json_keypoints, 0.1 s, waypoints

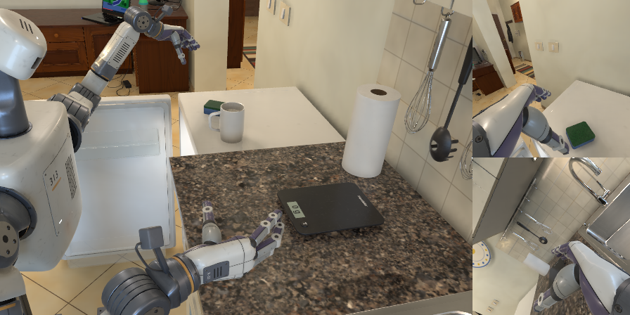R 488 -184 1114, 23 97 5, 97 -23 0, 96, tips 15 -12 123, 21 106 124, 4 106 125, -13 107 122, -28 104 102. L 345 754 1069, 58 -5 -82, -33 -93 -18, 96, tips 15 12 123, 21 -106 124, 4 -106 125, -13 -107 122, -28 -104 102. Base. Camera 442 -740 1565, 5 85 -53, 100 -3 5
{"right": {"points": [460.3, -300.3, 1108.8, 431.5, -170.3, 1114.4, 544.4, -197.1, 1114.1], "thumb": [14.9, -12.0, 123.1], "index": [21.1, 105.7, 124.2], "middle": [3.9, 106.3, 125.3], "ring": [-12.6, 106.7, 121.6], "little": [-28.1, 104.4, 102.2]}, "left": {"points": [275.4, 760.4, 1166.5, 325.5, 700.5, 1058.5, 363.9, 808.1, 1078.9], "thumb": [15.0, 12.0, 123.1], "index": [21.1, -105.7, 124.2], "middle": [4.0, -106.2, 125.3], "ring": [-12.6, -106.9, 121.5], "little": [-28.1, -104.4, 102.2]}, "base": [0.0, 0.0, 0.000]}

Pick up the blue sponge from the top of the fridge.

{"right": {"points": [460.4, -300.3, 1108.5, 431.6, -170.3, 1114.2, 544.5, -197.0, 1113.8]}, "left": {"points": [275.5, 761.1, 1125.2, 325.5, 700.5, 1017.6, 364.0, 808.1, 1037.3]}, "base": [0.1, -0.1, 0.000]}
